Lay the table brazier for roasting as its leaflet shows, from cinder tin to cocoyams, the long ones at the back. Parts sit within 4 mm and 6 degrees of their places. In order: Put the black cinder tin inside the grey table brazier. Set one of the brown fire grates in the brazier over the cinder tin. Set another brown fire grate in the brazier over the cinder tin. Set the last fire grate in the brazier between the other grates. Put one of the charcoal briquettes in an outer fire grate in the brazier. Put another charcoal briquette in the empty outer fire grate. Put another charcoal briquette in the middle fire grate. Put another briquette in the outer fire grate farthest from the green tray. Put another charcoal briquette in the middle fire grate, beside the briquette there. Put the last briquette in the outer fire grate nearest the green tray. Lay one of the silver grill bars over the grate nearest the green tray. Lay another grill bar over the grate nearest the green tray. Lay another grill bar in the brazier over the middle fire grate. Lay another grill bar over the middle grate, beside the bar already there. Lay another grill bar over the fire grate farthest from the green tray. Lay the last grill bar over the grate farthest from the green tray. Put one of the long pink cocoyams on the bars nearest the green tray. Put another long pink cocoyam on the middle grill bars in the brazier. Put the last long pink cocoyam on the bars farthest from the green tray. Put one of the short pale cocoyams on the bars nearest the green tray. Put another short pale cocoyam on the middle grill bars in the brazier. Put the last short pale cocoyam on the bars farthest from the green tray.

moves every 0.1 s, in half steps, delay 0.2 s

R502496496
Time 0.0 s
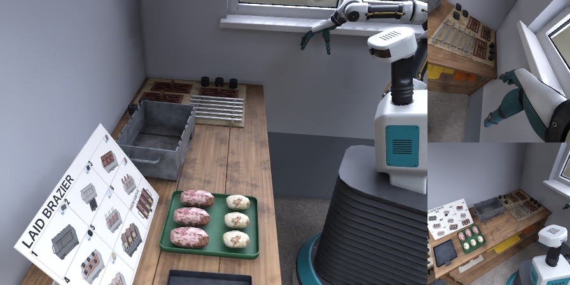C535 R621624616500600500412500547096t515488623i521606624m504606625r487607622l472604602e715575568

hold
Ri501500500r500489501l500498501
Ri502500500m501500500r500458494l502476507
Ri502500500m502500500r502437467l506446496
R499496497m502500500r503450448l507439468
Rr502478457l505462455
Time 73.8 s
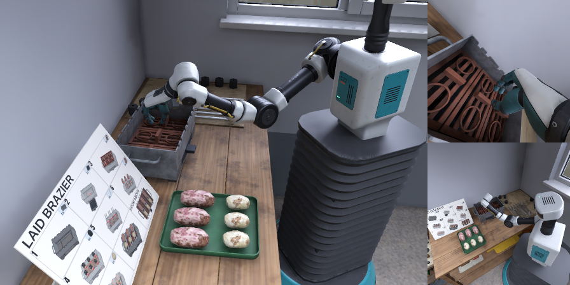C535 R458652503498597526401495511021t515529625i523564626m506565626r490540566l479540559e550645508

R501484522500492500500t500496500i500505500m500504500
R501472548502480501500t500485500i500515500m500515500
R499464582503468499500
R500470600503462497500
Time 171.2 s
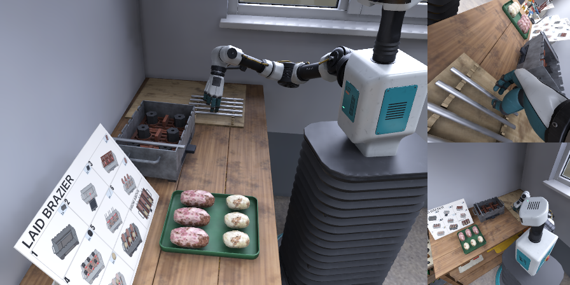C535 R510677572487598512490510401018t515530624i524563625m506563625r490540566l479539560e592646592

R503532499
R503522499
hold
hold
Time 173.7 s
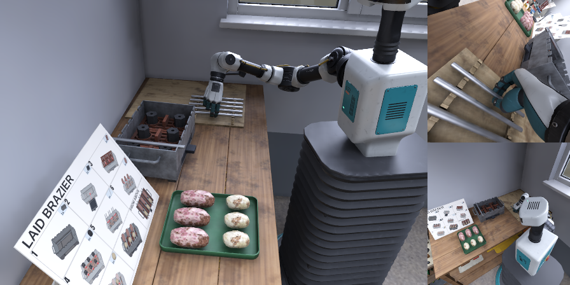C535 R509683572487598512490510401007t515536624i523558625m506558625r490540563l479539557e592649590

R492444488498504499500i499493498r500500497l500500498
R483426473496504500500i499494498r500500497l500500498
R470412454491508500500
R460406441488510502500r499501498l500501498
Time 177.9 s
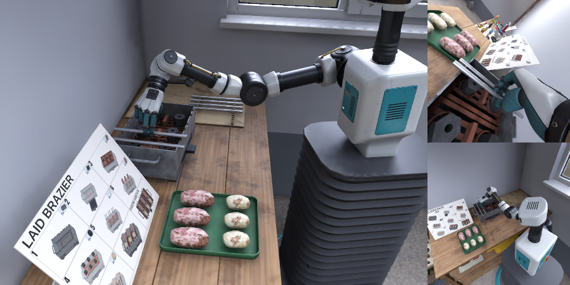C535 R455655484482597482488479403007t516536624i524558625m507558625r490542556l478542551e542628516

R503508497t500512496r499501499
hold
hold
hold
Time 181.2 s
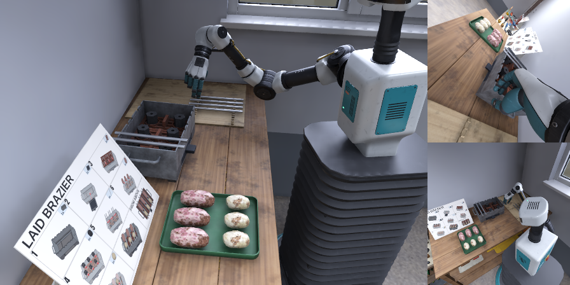C535 R494651551484599500487498401016t515532624i524563625m507563625r490540566l478539559e568647575

R549566582512498498500
R549566582510498498500
R548566580510498498500
R542560568507500499500
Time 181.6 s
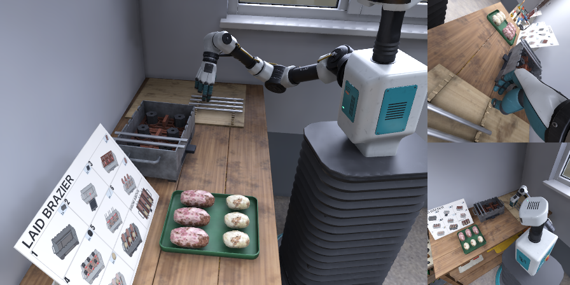C535 R503663568486599507489506401016t515532624i524563625m507563625r490540566l478539559e583645589

R531554550
R520536530503500499500
hold
R504502502
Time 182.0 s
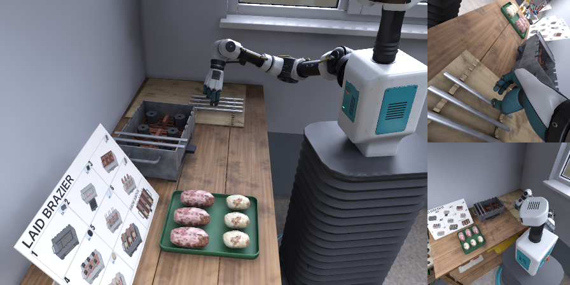C535 R510675580487599511489509401016t515532624i524563625m507563625r490540566l478539559e593640596

hold
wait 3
R501496498
hold
hold
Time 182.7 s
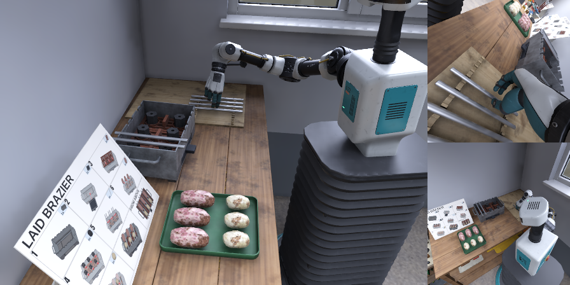C535 R511676581488599511490510401016t515532624i524563625m507563625r490540566l478539559e594640596

hold
R503514499t500497500i500502500m500503500
R503528499501500503500
R502536496
R501528498
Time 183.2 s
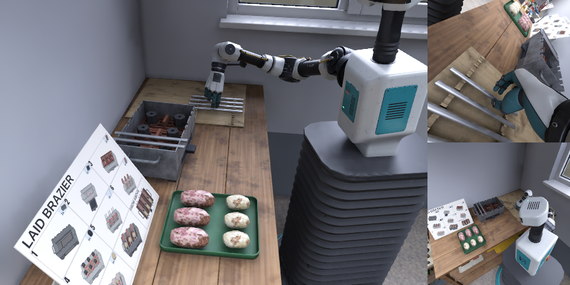C535 R511679581487599512490510401020t515530624i524564625m507565625r490540566l478539559e594642595

R503516499
R503504499
hold
hold
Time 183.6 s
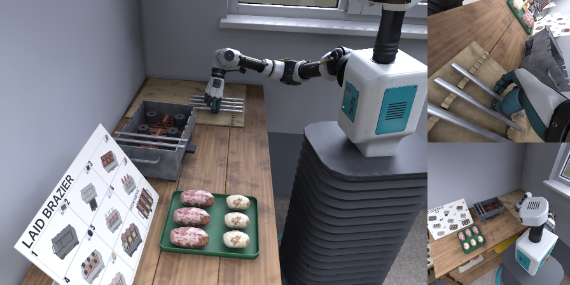C535 R511684581487598512490510401022t515529624i524565625m507565625r490540566l478539559e595644595

Rt500505500i500496500m500495500
hold
Ri500496500m500495500
Rt500504500i500495500m500495500
Rm500495500
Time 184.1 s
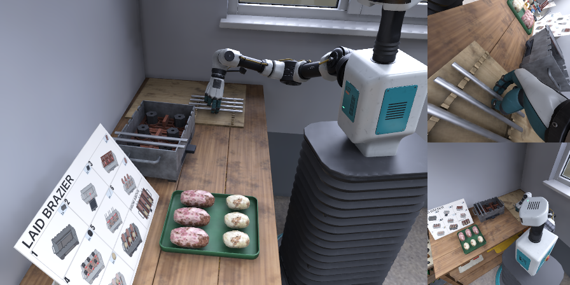C535 R511684581487598512490511401014t515533624i524561625m507561625r490540566l478539559e594644594

Rt500504500i500495500m500495500
Rt500501500i500499500m500499500
Rt500506498i499498499m499497498r500500499l501500499
Rt501511496i499496498m499495497r500500497l501500497
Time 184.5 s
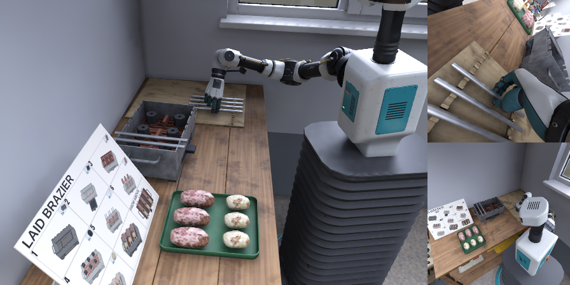C535 R511683581487598512490510401009t515534625i524558626m507558626r490540566l478539559e594644594

Rt501513496i499494498m499494497
R503490499t501512496r500500497l501500497
R503476497m500493497r500500497l501501498
R494458493500502500500i498494498l501501498
R482440486500506500500r500500497l500500498
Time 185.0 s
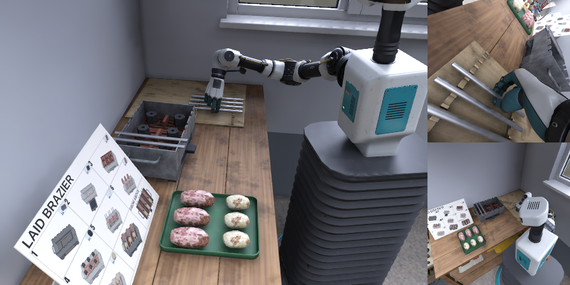C535 R511683581487598512490510401007t515536624i524557625m506558625r490540562l479539556e595643595

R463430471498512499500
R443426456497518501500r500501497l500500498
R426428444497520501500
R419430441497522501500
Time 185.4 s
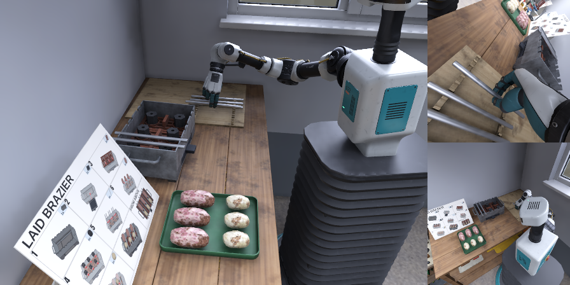C535 R506673578488599512485510402007t515536624i523558625m507557625r490540559l479540554e586645590

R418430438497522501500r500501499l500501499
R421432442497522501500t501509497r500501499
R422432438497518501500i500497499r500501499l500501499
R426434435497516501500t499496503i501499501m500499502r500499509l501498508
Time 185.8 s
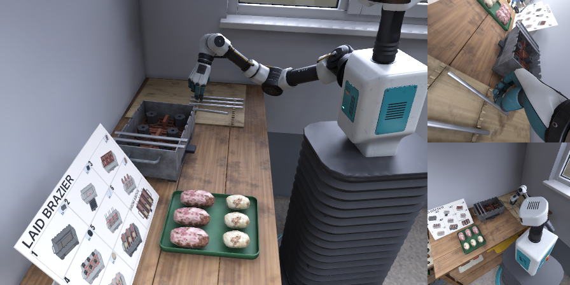C535 R490660567489599511471507405000t516543622i523554624m506552623r490541557l478541552e566647573

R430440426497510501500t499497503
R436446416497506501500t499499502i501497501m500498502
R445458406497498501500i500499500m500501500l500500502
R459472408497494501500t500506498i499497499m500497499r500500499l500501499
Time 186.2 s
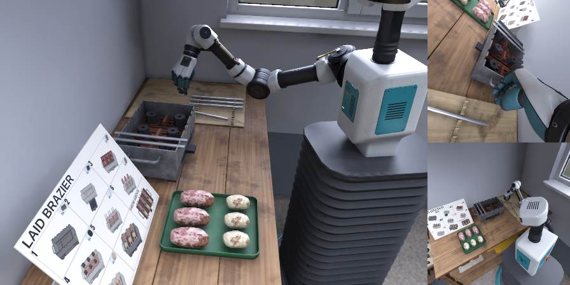C535 R476649554490599510462505408000t515540624i524553625m506552625r490540565l479539559e551639555

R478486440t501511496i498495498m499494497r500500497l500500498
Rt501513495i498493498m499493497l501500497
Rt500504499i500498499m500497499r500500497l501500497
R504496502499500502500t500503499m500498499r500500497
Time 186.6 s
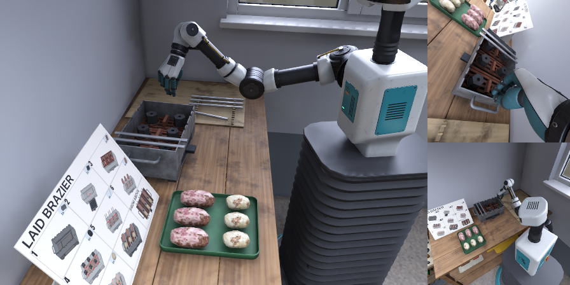C535 R468645540490599508464504407000t515543624i523551625m506550625r490540564l479539558e545634544

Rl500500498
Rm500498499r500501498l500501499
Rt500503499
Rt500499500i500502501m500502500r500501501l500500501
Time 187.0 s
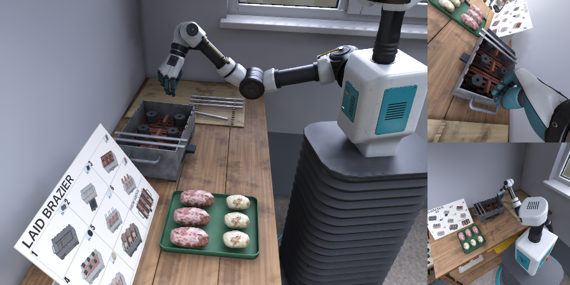C535 R468645541489599508464503407000t515542624i524551625m506550625r490541560l479540555e546635545

Rt500492500i500509501m500510500r499500503
Rt500487501i501511501m500512501r499500504l500500502
Rt500488500i500511499m500512500l500500502
Rr500500502
Rt500497500i499504500r500500502l500500502
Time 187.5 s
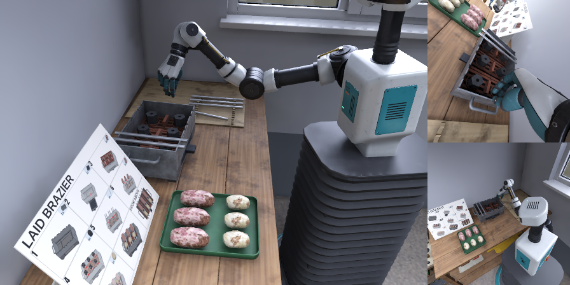C535 R468645541489599508464503407013t515533625i524560626m506560626r490541563l479540557e546635545

hold
R503494499r500499501
R503482499
R506472502l501499501
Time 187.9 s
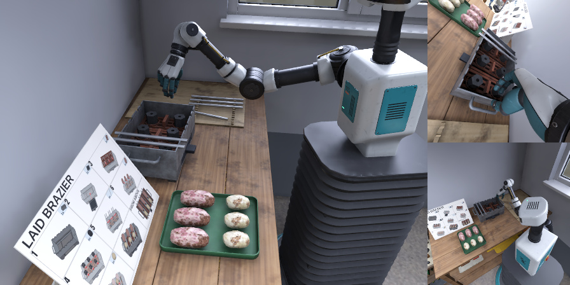C535 R468645541489599508464503407023t515528625i523566626m506565625r490541566l478540559e546635545

R514482517500502500500
R526504540499502502500
R540534563497504501500
R549552578497504503500
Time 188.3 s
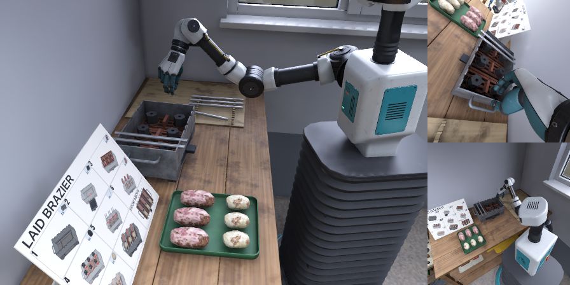C535 R470642544489599508464503407023t515528625i523566626m506565625r490540566l479539560e546635548

R554566582495504502500
R555568580
R557570575495498502500
R559572569494494504500
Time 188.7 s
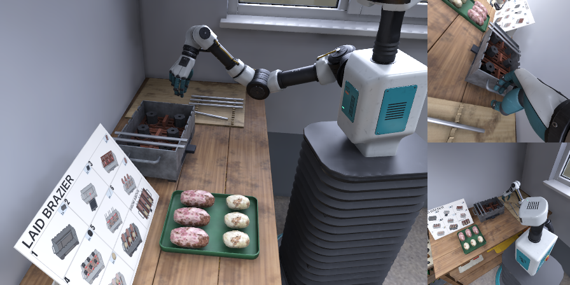C535 R479654559487599505461500408023t515528625i523566626m506565625r490540566l479539560e559644565

R568574555491486507500
R572574540488482508500
R560566522488484508500
R539552510
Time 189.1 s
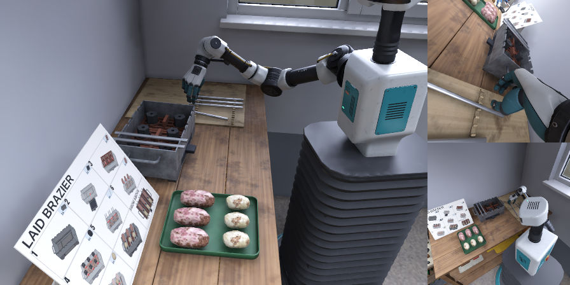C535 R491669570484599499468494405023t515528625i523566626m506565625r490540566l479539560e578648583

R518532503497496503500
hold
R503500499
hold
